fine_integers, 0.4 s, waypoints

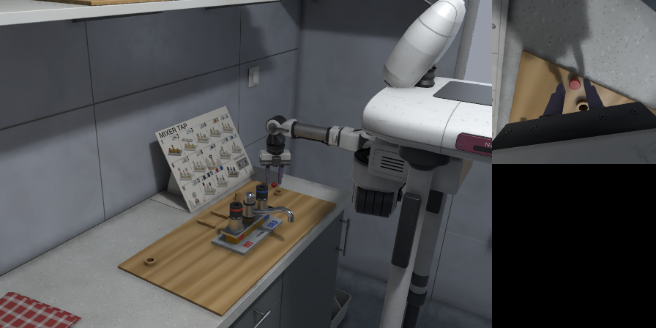R 728 -338 36, 0 0 -100, -77 -64 0, 36. Base. Camera -73 1123 801, 50 -78 -39, -84 -55 3
72798,-33817,3597,-28403,13394,89,3552,0,0,0

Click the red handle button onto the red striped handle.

72743,-33851,3078,-28414,13397,79,0,-3,-1,0
